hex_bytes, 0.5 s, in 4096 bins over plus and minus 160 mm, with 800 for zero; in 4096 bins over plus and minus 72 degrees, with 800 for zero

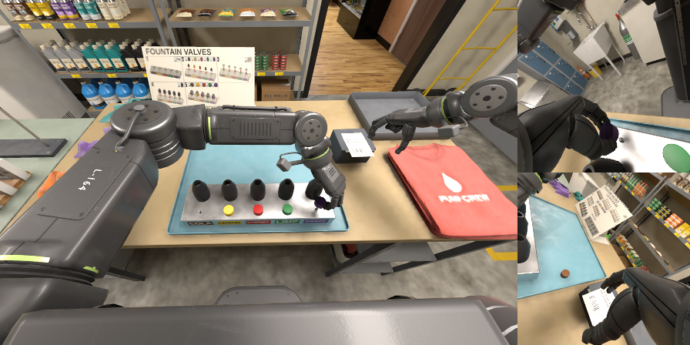R 346 351 368, 0 100 0, -58 0 82, 65, tips 12 0 104, 20 78 106, 6 78 105, -8 34 56, -18 33 50. L 160 423 226, 0 100 -1, -75 0 67, 21, tips 13 -23 104, 20 -57 105, 5 -56 105, -9 -35 47, -18 -35 43. Base. Head -1 53. Camera 526, 0 80 60, 100 0 0

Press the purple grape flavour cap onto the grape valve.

8008008008008008002E18008008008008008008008008008008008008008008007F67FC862800800800EDC800800800800800800800800800800800800800800800800800800800800
